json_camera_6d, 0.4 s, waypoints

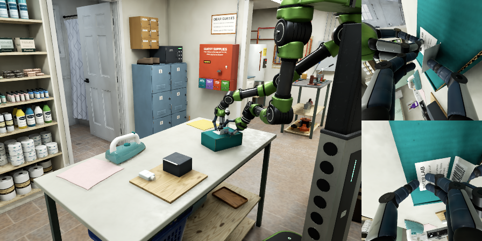R 258 55 1733, -14 98 10, 54 16 -83, 11, tips 0 -13 145, 12 15 147, -12 15 147. L 304 55 1668, -75 29 60, 25 96 -15, 22, tips 0 19 146, 12 -19 147, -12 -19 146. Base. Camera 671, 0 -96 -29
{"right": {"position": [0.258, 0.055, 1.733], "rotation": [0.832, 0.067, 0.551, 0.536, 0.160, -0.829], "gripper": 0.011, "thumb": [0.000, -0.013, 0.145], "index": [0.012, 0.015, 0.147], "middle": [-0.012, 0.015, 0.147]}, "left": {"position": [0.304, 0.055, 1.668], "rotation": [0.616, -0.043, 0.786, 0.253, 0.956, -0.147], "gripper": 0.022, "thumb": [0.000, 0.019, 0.146], "index": [0.012, -0.019, 0.147], "middle": [-0.012, -0.019, 0.146]}, "base": [0.000, 0.000, 0.000]}

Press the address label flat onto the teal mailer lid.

{"right": {"position": [0.259, 0.060, 1.732], "rotation": [0.832, 0.067, 0.551, 0.537, 0.154, -0.830], "gripper": 0.015, "thumb": [0.000, -0.019, 0.147], "index": [0.012, 0.014, 0.147], "middle": [-0.012, 0.014, 0.147]}, "left": {"position": [0.313, 0.059, 1.653], "rotation": [0.617, -0.044, 0.786, 0.255, 0.956, -0.147], "gripper": 0.023, "thumb": [0.000, 0.022, 0.145], "index": [0.012, -0.019, 0.146], "middle": [-0.012, -0.019, 0.146]}, "base": [0.000, 0.001, 0.000]}
